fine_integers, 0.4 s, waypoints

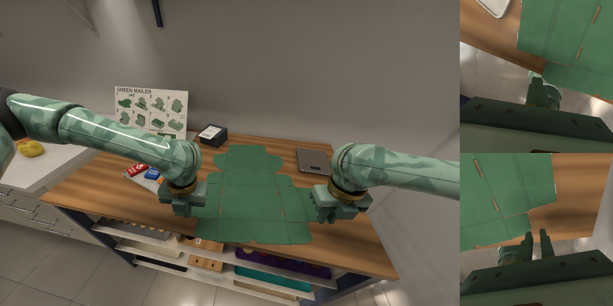R 413 -208 93, 1 -7 -100, 13 -99 7, 16. L 361 180 90, -2 9 -100, 14 -99 -9, 0. Base. Head 11 39. Camera 151 16 503, 76 14 -63, 18 -98 0
41282,-20772,9291,30625,2000,38,1558,36058,17972,9031,-30410,-2130,211,0,0,0,0,1833,6798

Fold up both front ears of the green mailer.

41696,-20909,5228,29806,2079,149,21,36339,18073,5147,-29578,-2088,234,0,-5,2,0,1804,6798
